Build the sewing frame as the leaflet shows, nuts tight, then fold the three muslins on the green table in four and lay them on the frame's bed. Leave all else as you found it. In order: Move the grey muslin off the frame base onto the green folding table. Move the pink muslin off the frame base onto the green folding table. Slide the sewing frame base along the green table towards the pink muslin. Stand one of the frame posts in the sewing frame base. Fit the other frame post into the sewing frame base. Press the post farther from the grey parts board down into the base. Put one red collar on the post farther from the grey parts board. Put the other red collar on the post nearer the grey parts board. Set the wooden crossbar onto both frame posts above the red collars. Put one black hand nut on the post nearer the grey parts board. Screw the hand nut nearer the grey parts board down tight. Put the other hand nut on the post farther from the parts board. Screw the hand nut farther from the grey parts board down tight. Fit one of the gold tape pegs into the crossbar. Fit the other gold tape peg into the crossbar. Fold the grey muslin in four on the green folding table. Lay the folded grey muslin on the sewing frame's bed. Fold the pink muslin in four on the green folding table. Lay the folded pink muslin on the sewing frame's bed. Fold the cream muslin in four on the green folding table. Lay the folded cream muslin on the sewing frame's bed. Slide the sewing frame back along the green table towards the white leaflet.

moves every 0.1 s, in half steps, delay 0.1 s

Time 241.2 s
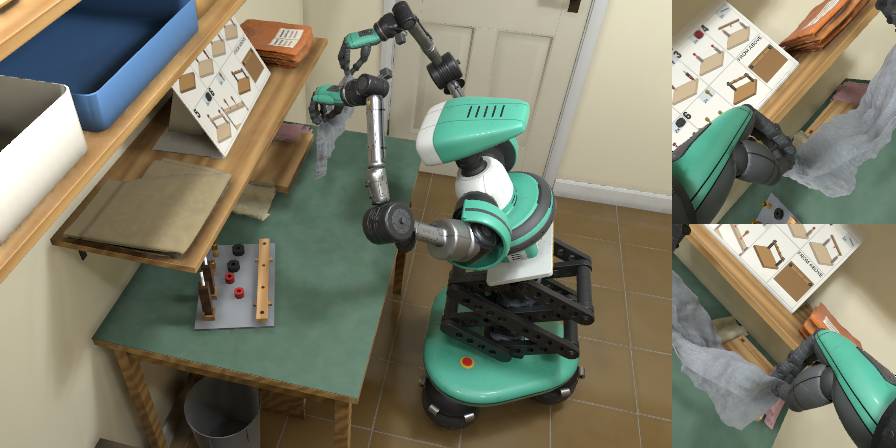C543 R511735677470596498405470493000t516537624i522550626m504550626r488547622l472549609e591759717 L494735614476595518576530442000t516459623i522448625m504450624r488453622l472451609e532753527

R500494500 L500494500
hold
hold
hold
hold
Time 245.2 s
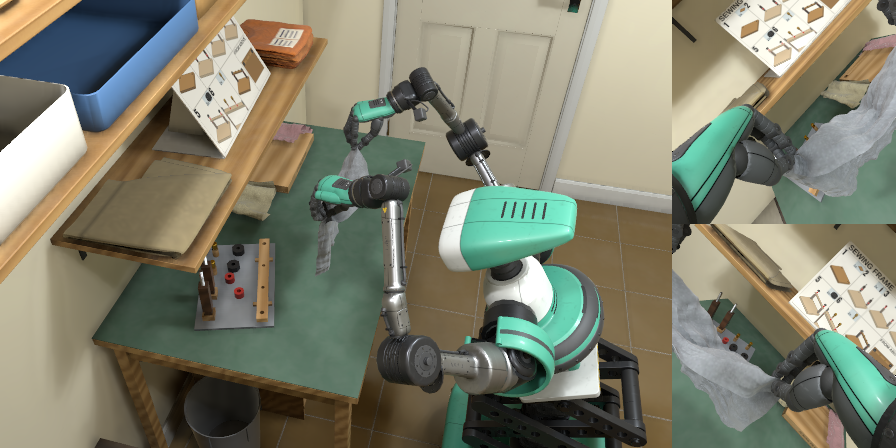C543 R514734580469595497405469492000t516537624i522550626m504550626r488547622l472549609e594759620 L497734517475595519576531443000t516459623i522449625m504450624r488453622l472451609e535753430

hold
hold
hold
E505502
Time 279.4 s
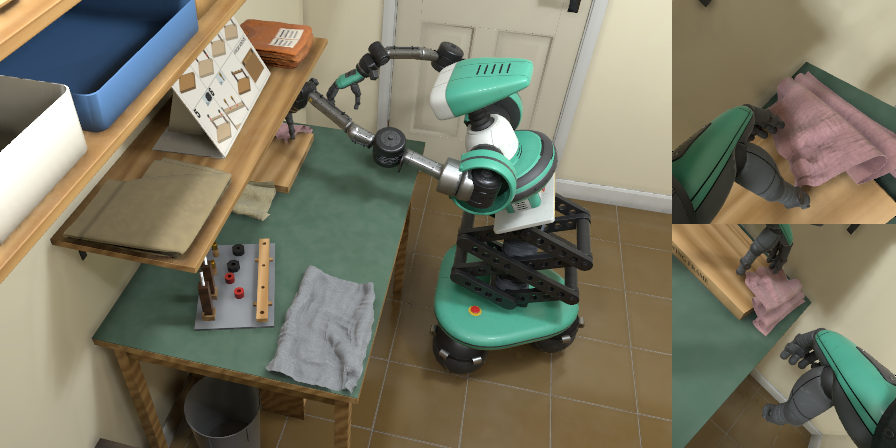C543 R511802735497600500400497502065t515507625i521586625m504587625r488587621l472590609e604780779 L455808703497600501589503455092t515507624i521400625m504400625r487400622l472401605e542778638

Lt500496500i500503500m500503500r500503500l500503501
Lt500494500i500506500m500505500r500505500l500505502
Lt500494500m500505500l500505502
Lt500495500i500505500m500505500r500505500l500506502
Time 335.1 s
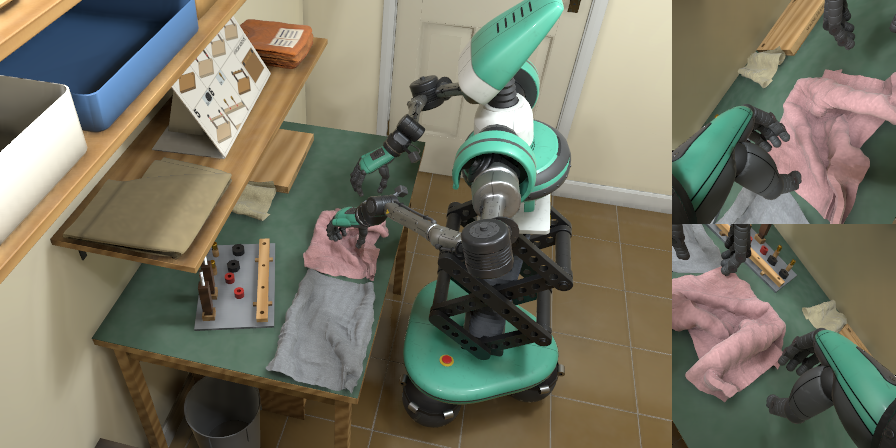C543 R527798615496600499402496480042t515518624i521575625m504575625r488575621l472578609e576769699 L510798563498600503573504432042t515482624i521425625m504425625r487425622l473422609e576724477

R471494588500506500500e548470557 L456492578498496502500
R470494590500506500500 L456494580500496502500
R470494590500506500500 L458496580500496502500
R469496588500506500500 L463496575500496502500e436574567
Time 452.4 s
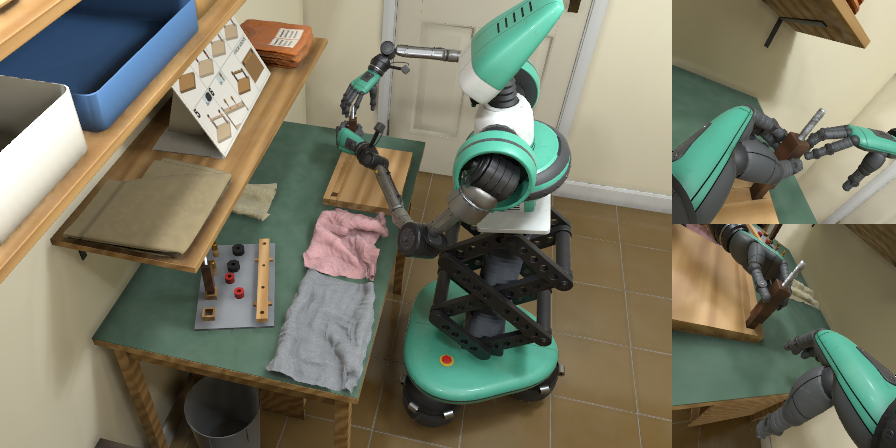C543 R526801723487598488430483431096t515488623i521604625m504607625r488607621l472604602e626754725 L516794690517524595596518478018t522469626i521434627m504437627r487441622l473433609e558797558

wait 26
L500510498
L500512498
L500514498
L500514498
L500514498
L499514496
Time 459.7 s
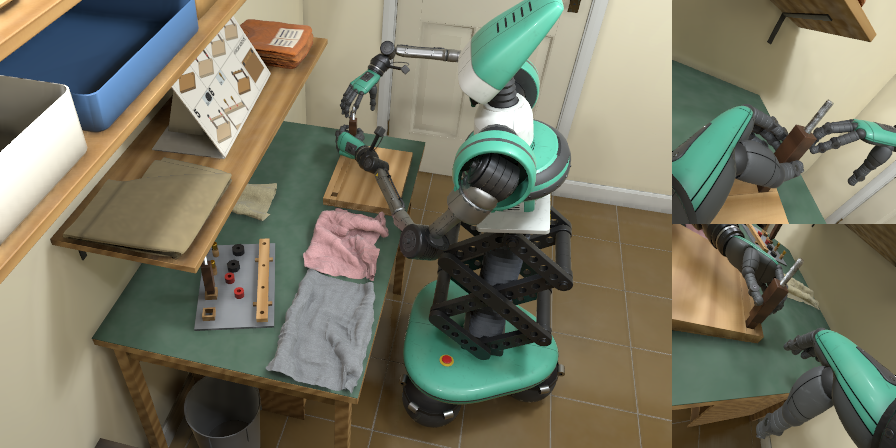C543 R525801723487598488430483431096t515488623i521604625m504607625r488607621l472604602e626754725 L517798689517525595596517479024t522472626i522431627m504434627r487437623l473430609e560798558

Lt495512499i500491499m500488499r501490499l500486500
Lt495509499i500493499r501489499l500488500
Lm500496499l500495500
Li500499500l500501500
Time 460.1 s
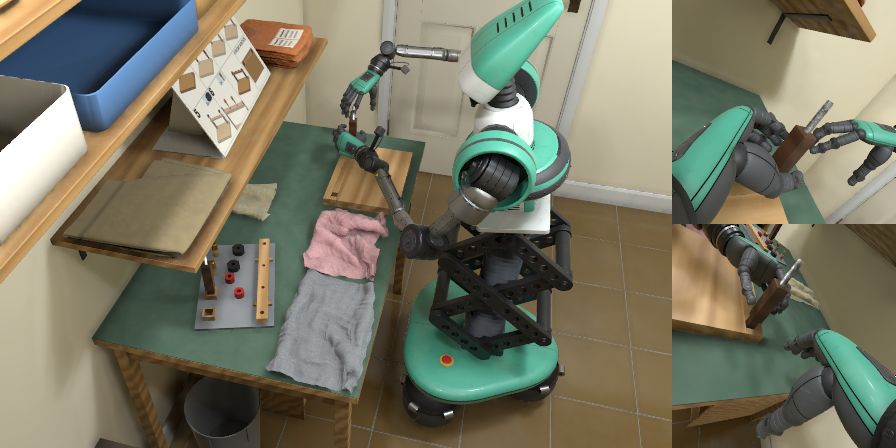C543 R525801723488598488430483431096t515488623i521604625m504607625r488607621l472604602e626753725 L517798689517525595596517479046t516484625i521422626m504422625r488424622l472414609e560798558

Lt499500500m500501500
Ll500503500
Li500501500l500504500
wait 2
L496498485
L491496469e483494466
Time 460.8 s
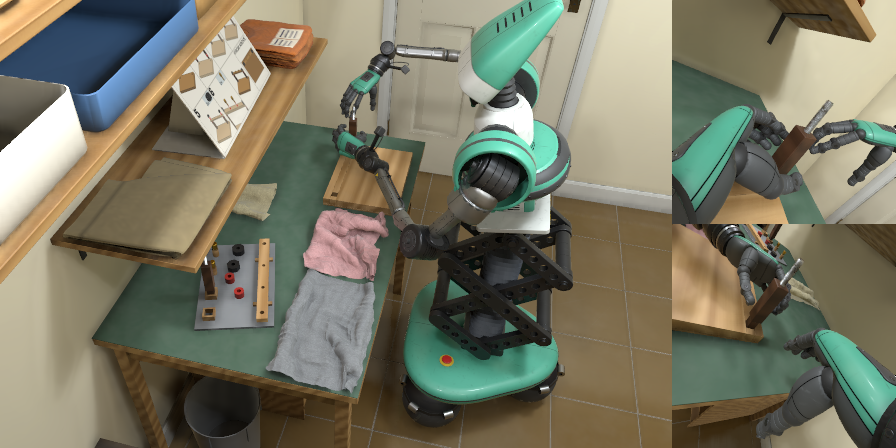C543 R525801723488598488430483431096t515488623i521604625m504607625r488607621l472604602e626754725 L517798689517525595596517479047t515484625i521422626m504422625r488422621l472420609e560798558

L489494459e481494456
L489492459
L492496461
L490496465
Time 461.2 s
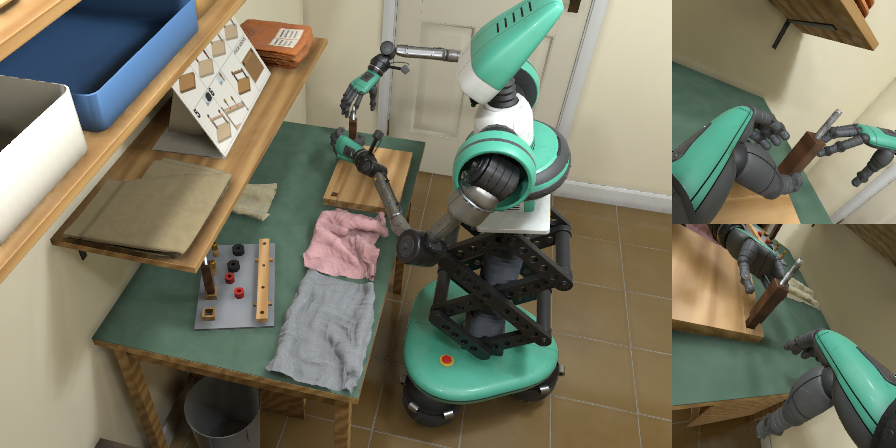C543 R525801723488598488430483431096t515488623i521604625m504607625r488607621l472604602e626754725 L515797682517525595596517479047t515484625i521422626m504422625r488422621l472420609e557797550

L494498477
hold
hold
hold
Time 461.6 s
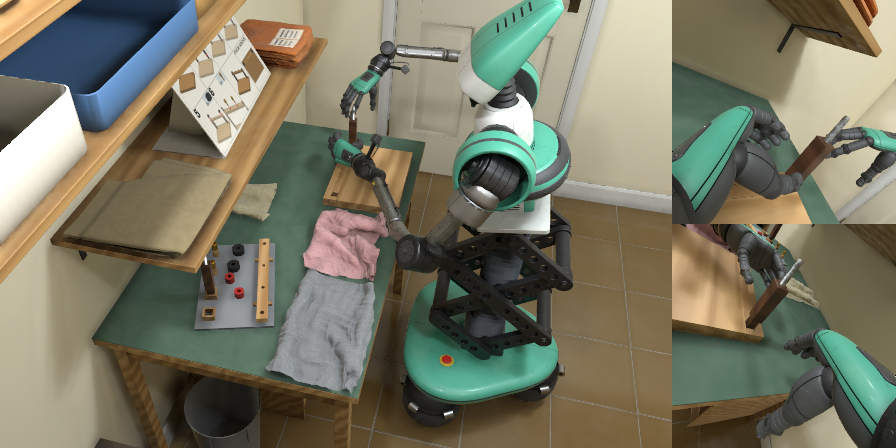C543 R525801723488598488430483431096t515488623i521604625m504607625r488607621l472604602e626754725 L513796676517525595596517479047t515484625i521422626m504422625r488422621l472420609e556797545

hold
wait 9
L499496492
L497492482500498498500
L495488470499496494500
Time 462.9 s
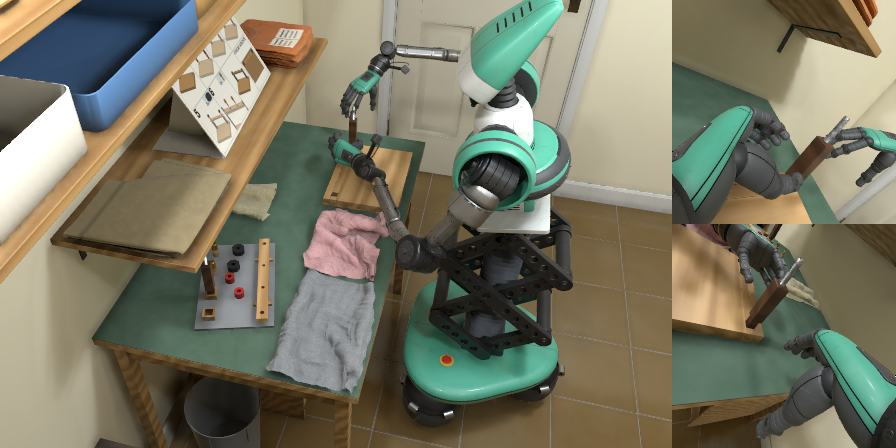C543 R525801723488598488430483431096t515488623i521604625m504607625r488607621l472604602e626754725 L513796676517525595596517479047t515484625i521422626m504422625r488422621l472420609e555797545

L494488462499494492500
L491482455499492492500
L490480449499492492500
L488478439498490490500
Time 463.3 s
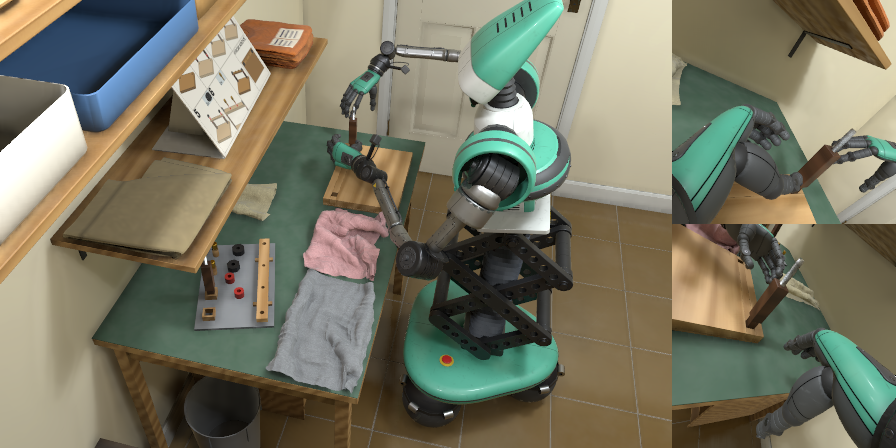C543 R525801723488598488430483431096t515488623i521604625m504607625r488607621l472604602e626754725 L511793668513525596598512483047t515484625i521422626m504422625r488422621l472420609e556796539

L485478431498488488500e499484441
L484480426498488488500e498480438
L482480422498488488500
L484488422498484490500
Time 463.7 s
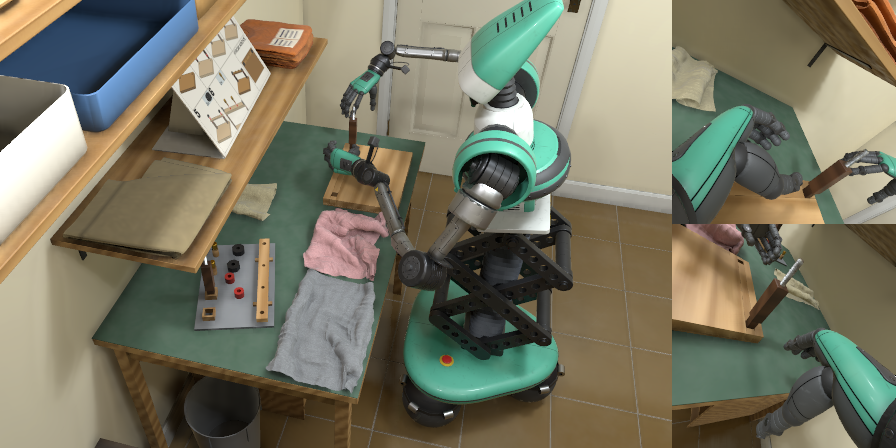C543 R525801723487598488430482431096t515488623i521604625m504607625r488607621l472604602e626754725 L508789653507526596600504491047t515484625i521422626m504422625r488422621l472420609e556793527

L484490422499480494500
L484494422500478498500
L481494420500476500500e544500457
L481494420500474502500e544498459
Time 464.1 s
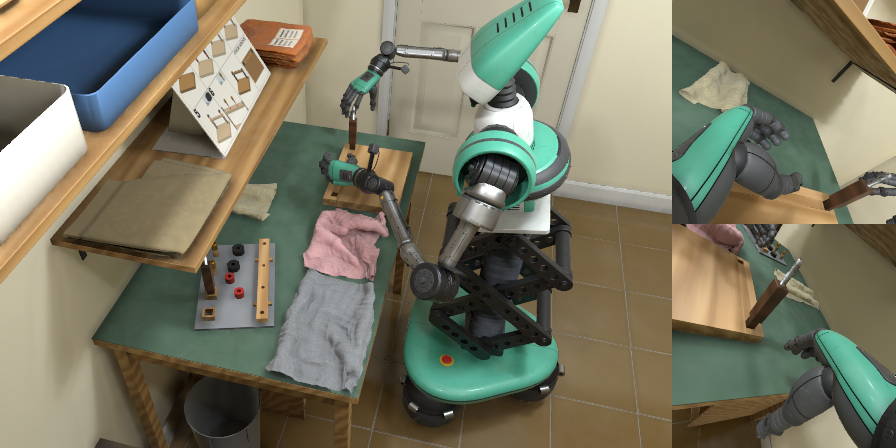C543 R525801723487598488430482431096t515488623i521604625m504607625r488607621l472604602e626754725 L504787636494527596600500506047t515484625i521422626m504422625r488422621l472420609e562792516

L481494420500474502500
L481494420500474500500
L479496420500474500500
L479496420502474500500
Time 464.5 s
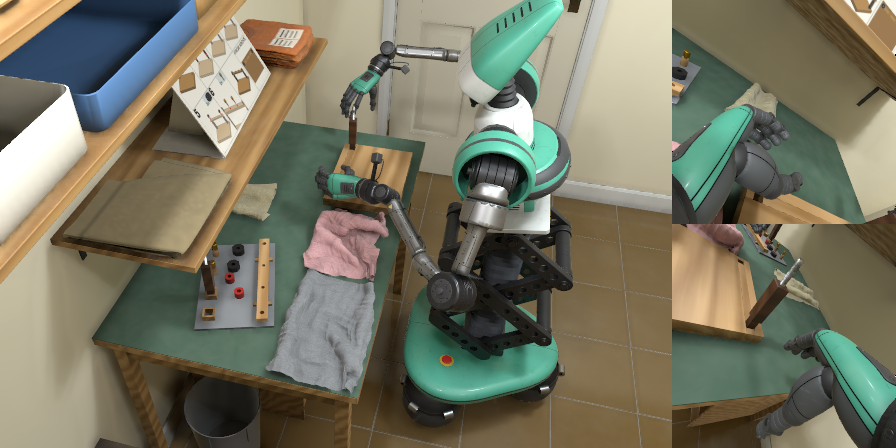C543 R525801723487598488430482431096t515488623i521604625m504607625r488607621l472604602e626754725 L499786619477527593597500524047t515484625i521422626m504422625r488422621l472420609e571791507

L479498420502474500500e542490471
L479498420500474500500e538488474
L478496423500474502500e537490478
L478498425500474502500e536494482
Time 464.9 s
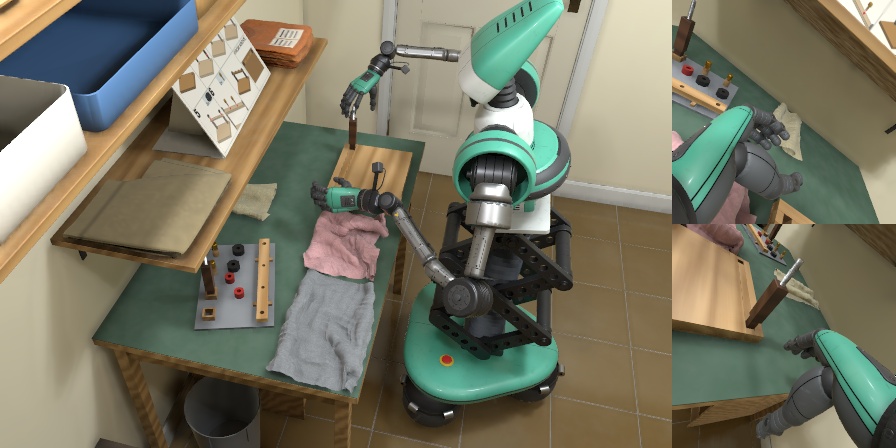C543 R525801723487598488430483431096t515488623i521604625m504607625r488607621l472604602e626753725 L494785602460527588591500542047t515484625i521422626m504422625r488422621l472420609e580789501

L478498425500472500500e534494486
L480500426500472500500e533496489
L481498428500474500500
L479500430500474500500
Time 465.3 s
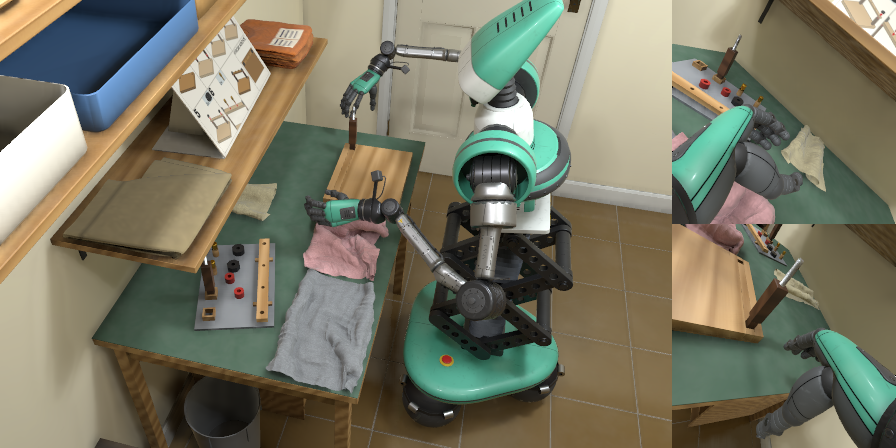C543 R525801723487598488430483431096t515488623i521604625m504607625r488607621l472604602e626753725 L489785586444527579581500558046t515484625i521422626m504422625r488422621l472420609e587787497

L477498431502472500500
L473502431502472500500e519508507
L471504430500472500500e511506506
L465506431500470502500e504510510
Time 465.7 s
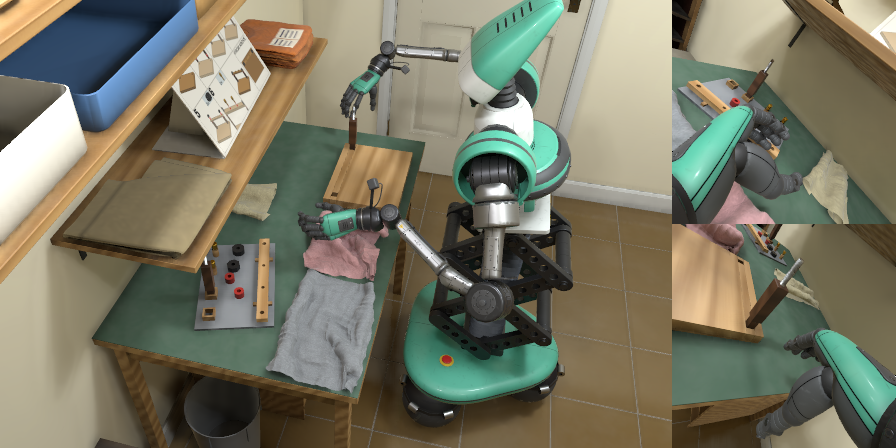C543 R525801723487598488430483431096t515488623i521604625m504607625r488607621l472604602e626754725 L484785571430527567569500572046t515484625i521422626m504422625r488422621l472420609e592788497

L461508431500470502500
L457508434500472500500
L455510434500472500500
L454510436500472500500e479516524
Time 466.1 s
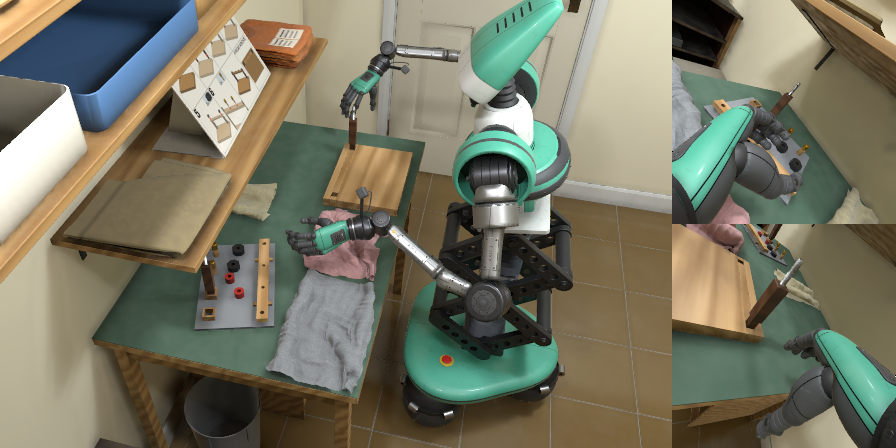C543 R525801723487598488430483431096t515488623i521604625m504607625r488607621l472604602e626754725 L475787556418526551553500585046t515484625i521422626m504422625r488422621l472420609e592790500

L452512439500470500500e472516525
L449512443500470500500e466516528
L447514448500470500500
L444512450500472500500
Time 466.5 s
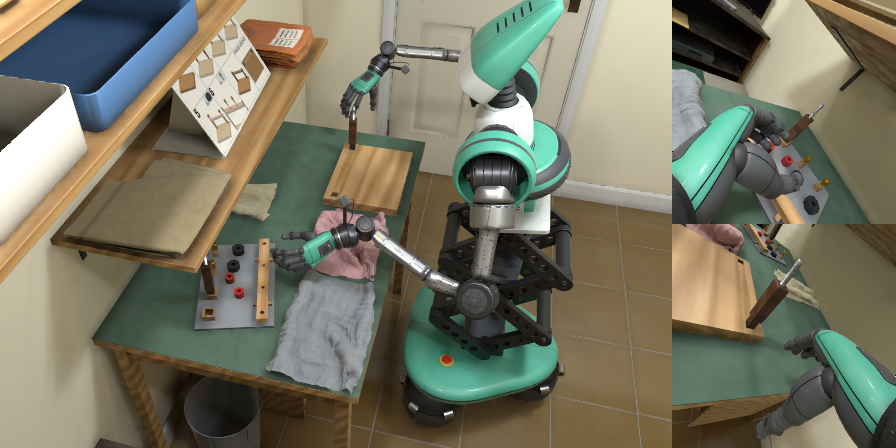C543 R525801723487598488430483431096t515488623i521604625m504607625r488607621l472604602e626754725 L465790543409526533534500594046t515484625i521422626m504422625r488422621l472420609e587794505

L444514456500472500500
L445514462500472500500
L444514468500472500500e442508546
L443512475500474500500e440502542
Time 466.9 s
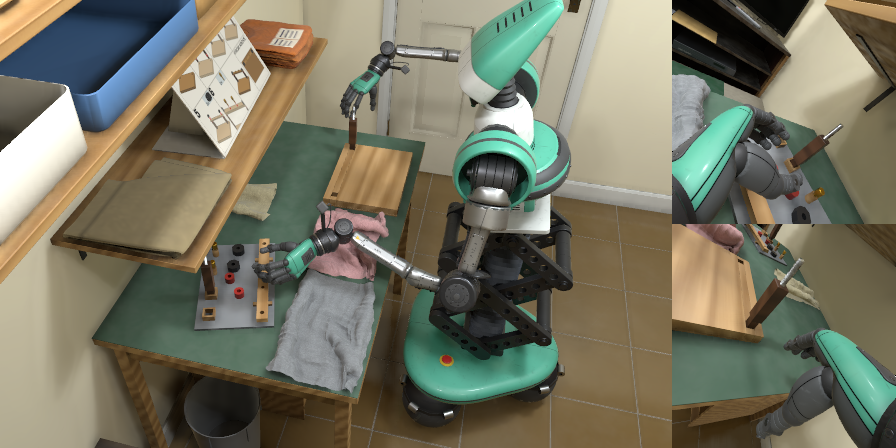C543 R525801723488598488430483431096t515488623i521604625m504607625r488607621l472604602e626753725 L453793534405526515516500599046t515484625i521422626m504422625r488422621l472420609e578797514

L444510480500478500500
L444510489500482500500
L444510495500486500500
L449508498500490500500
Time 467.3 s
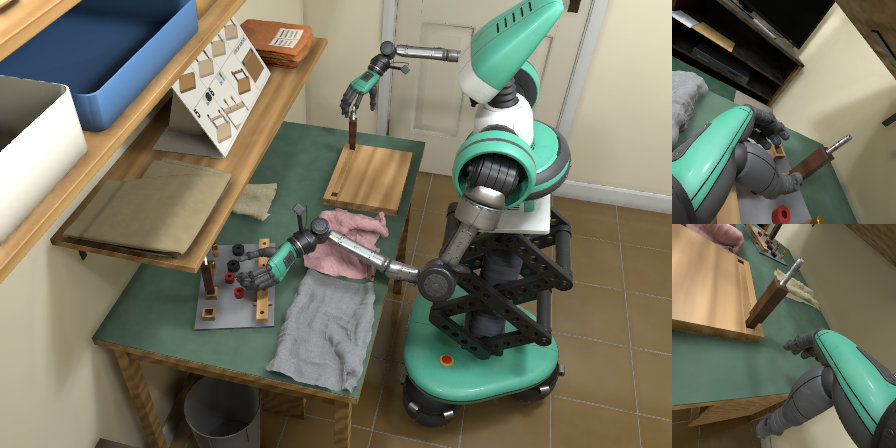C543 R525801723488598488430483431096t515488623i521604625m504607625r488607621l472604602e626754725 L441796530404526501501500600046t515484625i521422626m504422625r488422621l472420609e566797523

L456506501500494500500
L464504502500494500500
L474504502
L486500500500498500500
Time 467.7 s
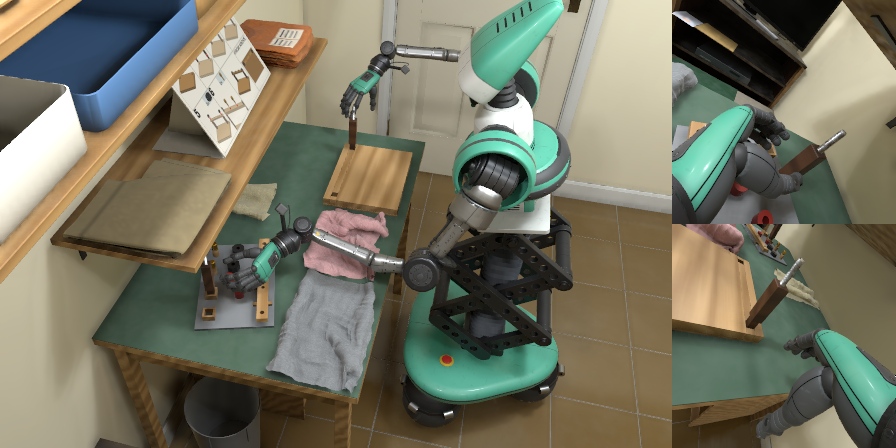C543 R525801723488598488430483431096t515488623i521604625m504607625r488607621l472604602e626754725 L432797531404526496496500600046t515484625i521422626m504422625r488422621l472420609e557795530

hold
hold
L502500500
hold
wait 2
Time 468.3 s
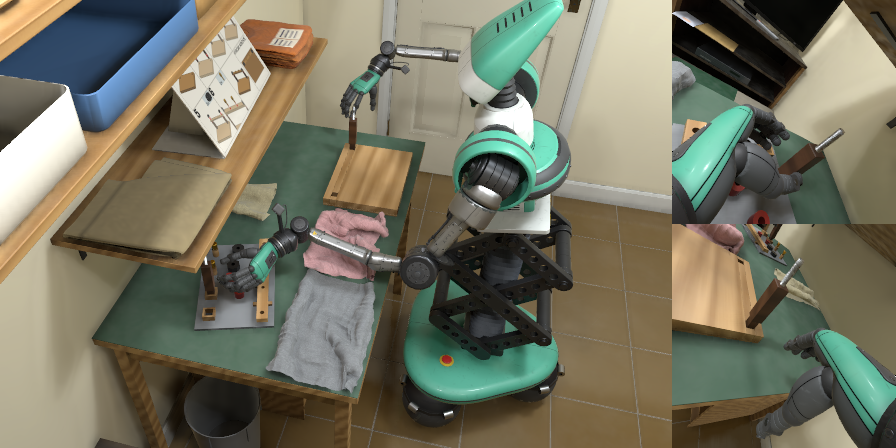C543 R525801723488598488430483431096t515488623i521604625m504607625r488607621l472604602e626754725 L431798531404526496496500600046t515484625i521422626m504422625r488422621l472420609e555794531

L500500498
hold
hold
L500500500
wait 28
L494500499
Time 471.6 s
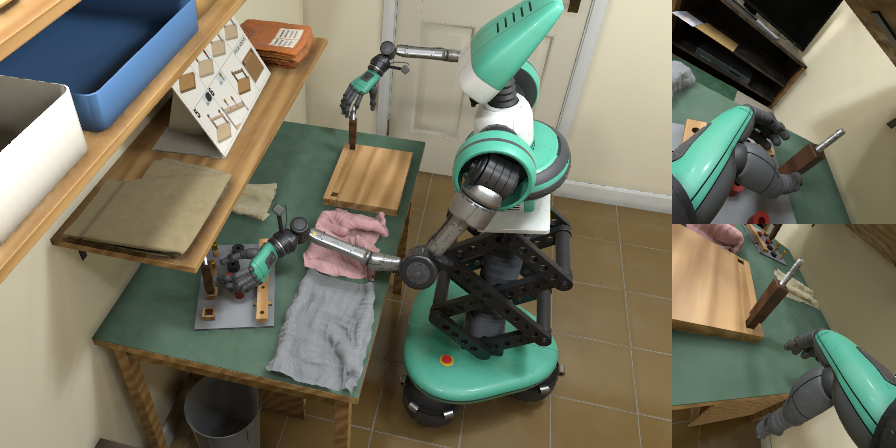C543 R525801723488598488430483431096t515488623i521604625m504607625r488607621l472604602e626754725 L431798530404526496496500600046t515484625i521422626m504422625r488422621l472420609e555794531

L486500500
L480500499
L478502499
L476500500
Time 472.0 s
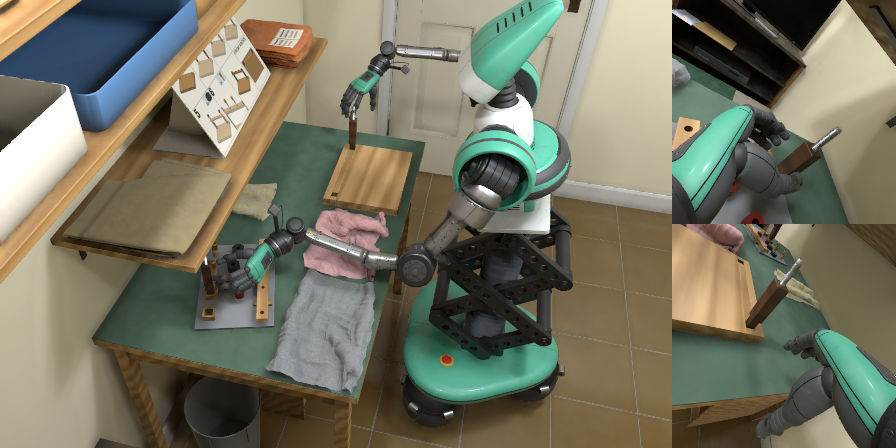C543 R525801723488598488430483431096t515488623i521604625m504607625r488607621l472604602e626754725 L428798530404526496496500600046t515484625i521422626m504422625r488422621l472420609e553793532

L476500500
L475500498
L477500498
L480500499
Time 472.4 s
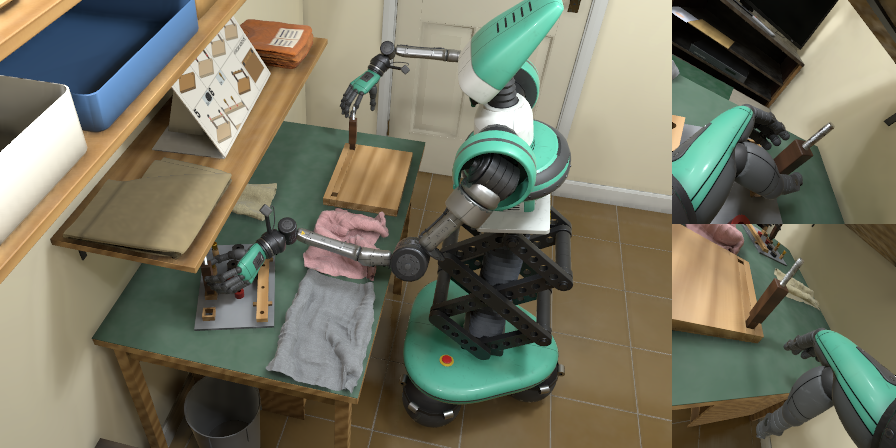C543 R525801723488598488430483431096t515488623i521604625m504607625r488607621l472604602e626754725 L423798530404526496496500600046t515484625i521422626m504422625r488422621l472420609e549791535

L484500499
L490500500
hold
hold
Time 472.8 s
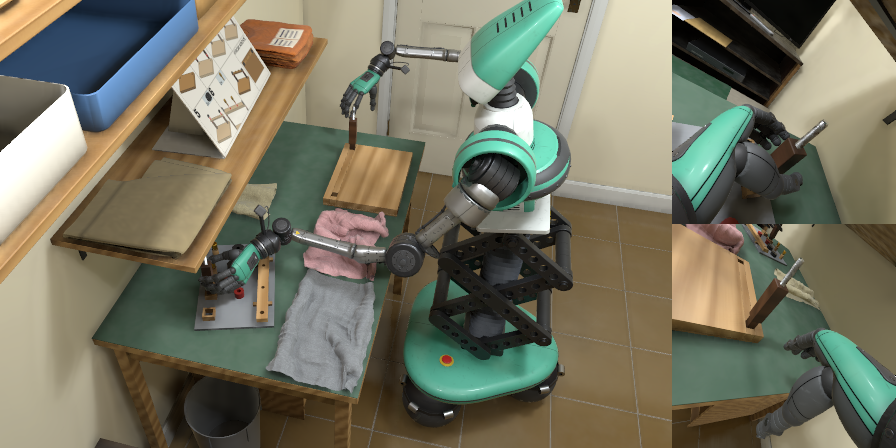C543 R525801723488598488430483431096t515488623i521604625m504607625r488607621l472604602e626754725 L420798530404526496496500600046t515484625i521422626m504422625r488422621l472420609e546788536

L502500500
hold
Lt500499500i500502500m500501500r500501500
L500500500t500495500i500506500m500505500r500505500l500504500
hold
Lt500495500i500506500m500505500r500505500l500504500
Lt500495500i500506500m500505500r500505500l500505500
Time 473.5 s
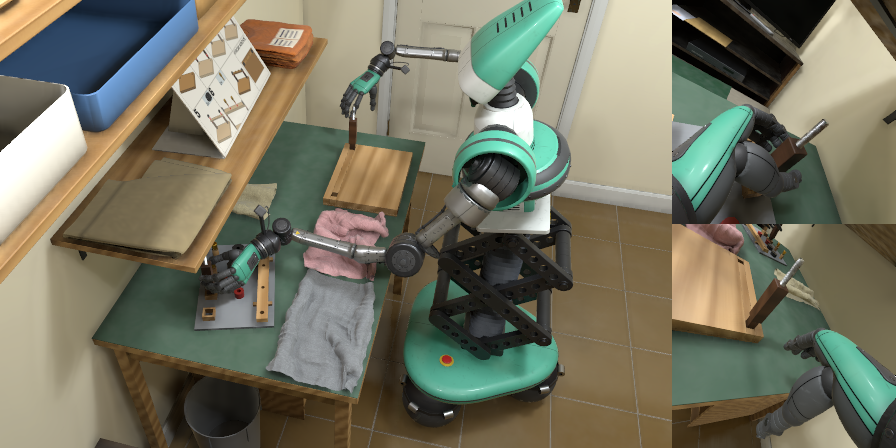C543 R525801723488598488430483431096t515488623i521604625m504607625r488607621l472604602e626754725 L420799530404526496496500600038t515480625i521428626m504427625r488426621l472423609e546788536

Lt500495500i500506500m500505500r500505500l500505500
Lt500495500i500507500m500505500r500505500l500505500
Lt500495500i500507500m500505500r500505500l500505500
Lt500495500i500507500m500505500r500505500l500505500
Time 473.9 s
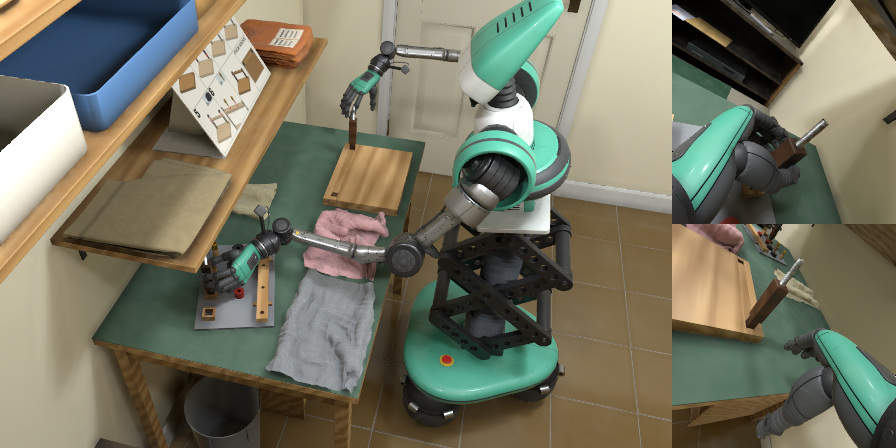C543 R525801723488598488430483431096t515488623i521604625m504607625r488607621l472604602e626754725 L420799530404526496496500600025t515475625i521435626m504433625r488432621l472429609e546788536

Lt500497500m500505500r500505500l500505500
Lt500500499i500501499m500505500r500505500l500506500
Li500501499m500505500r500505500l500506500
Lt500493499i500505499m500500499r500507500l501508500
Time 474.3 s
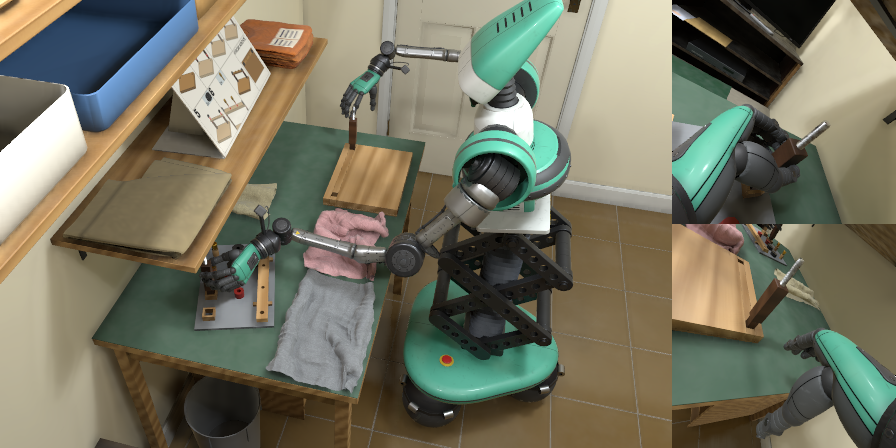C543 R525801723488598488430483431096t515488623i521604625m504607625r488607621l472604602e626754725 L420799530404526496496500600022t515475625i521438626m504438626r488438622l472436609e546788536

Lt501487497i500508498m500500499r500501500
Lt501482496i499510498m500501499r500501499
Lm500503499r500503499
Li499510497r500503499
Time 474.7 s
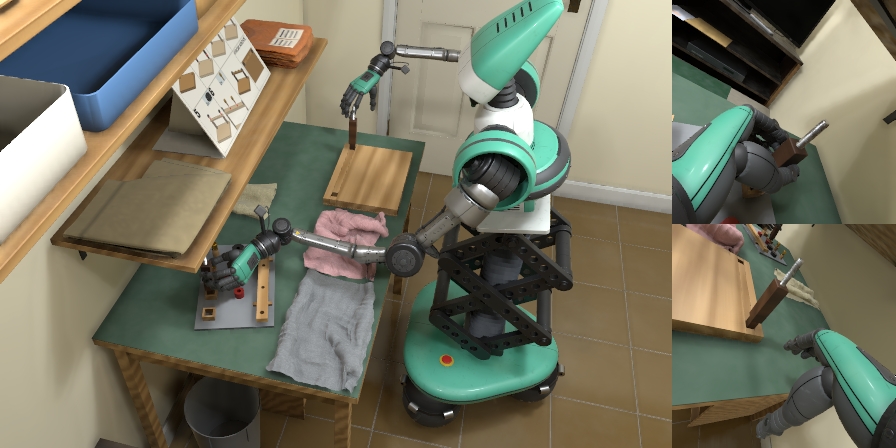C543 R525801723488598488430483431096t515488623i521604625m504607625r488607621l472604602e626754725 L420799530404526496496500600019t515473625i521439626m504438625r488438622l473443609e546788536

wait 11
Ll500498500
Li500506498
Ll500498500
Ll501498500
Lt501485496l501498500
Ll501498500
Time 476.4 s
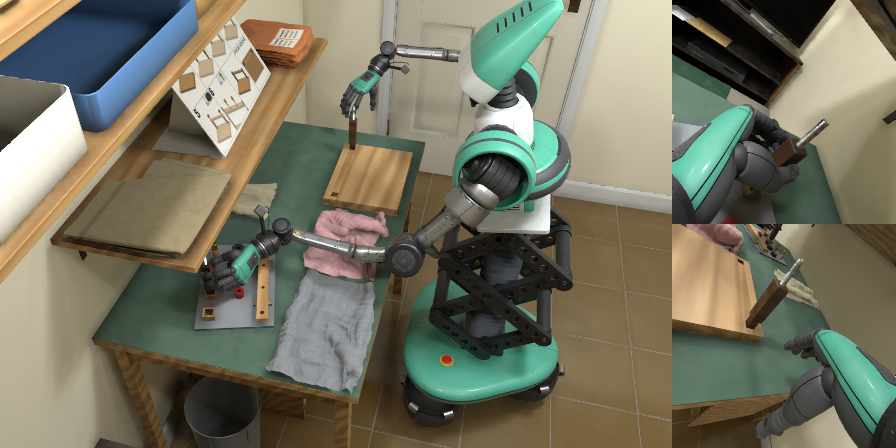C543 R525801723488598488430483431096t515488623i521604625m504607625r488607621l472604602e626754725 L420799530404526496496500600019t515473625i521439626m504438625r487439622l473440609e546788536

Li499506499l500498500
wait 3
L500494500
L500488500e497496492
L500482500
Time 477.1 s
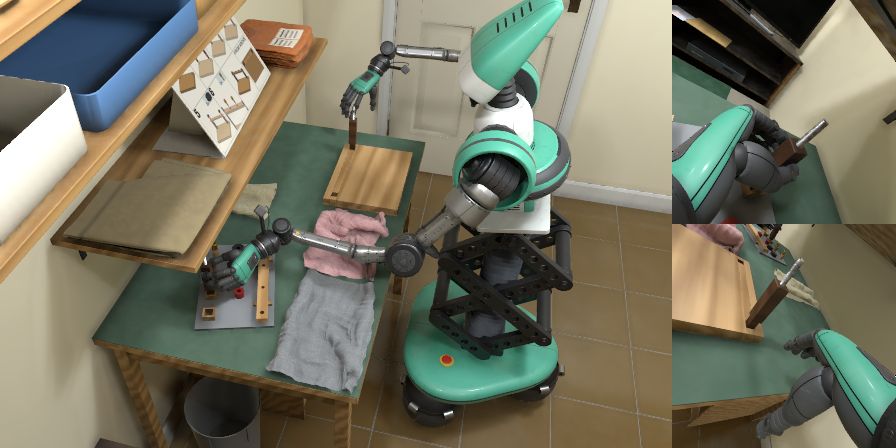C543 R525801723488598488430483431096t515488623i521604625m504607625r488607621l472604602e626754725 L420798530404526496496500600019t515473625i521438627m504438625r487438622l474438609e546788536

L500478500
L502476500
L502478500
L502480500
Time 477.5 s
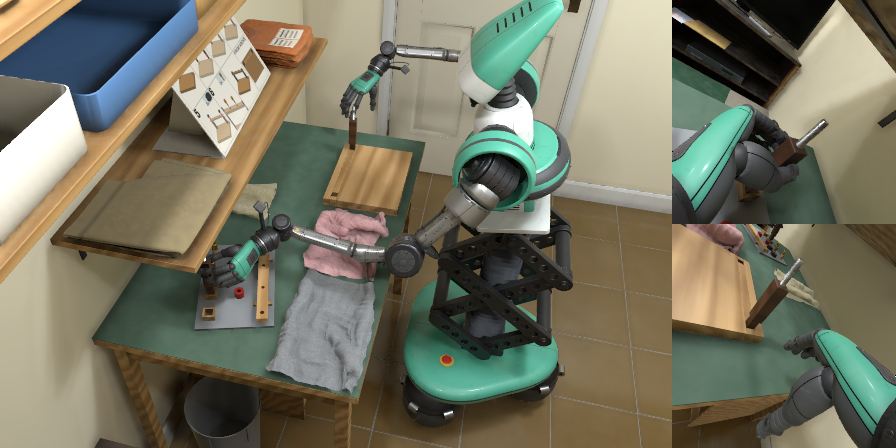C543 R525801723488598488430483431096t515488623i521604625m504607625r488607621l472604602e626754725 L420795530404526496496500600019t515473625i521438627m504438625r487438622l474438609e546788535

L500478500
L500480500
L500484500
hold
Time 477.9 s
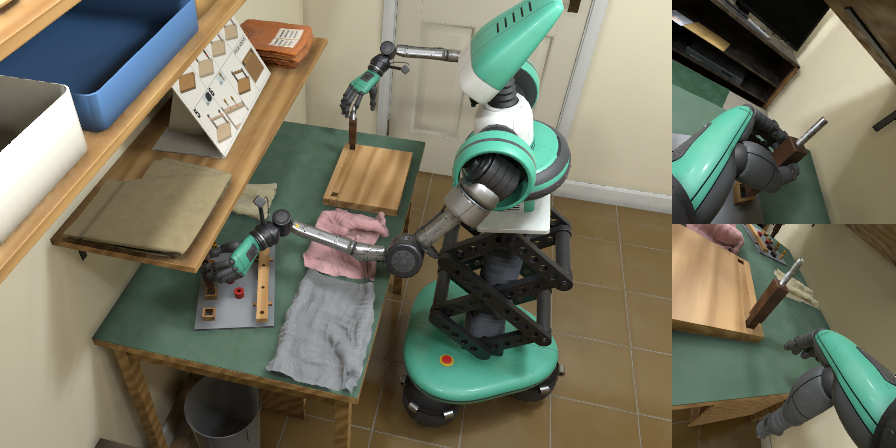C543 R525801723488598488430483431096t515488623i521604625m504607625r488607621l472604602e626754725 L420791530404526496496500600019t516472624i521438627m504438625r487439622l474438609e545787535

hold
hold
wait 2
L502498500
L510496498
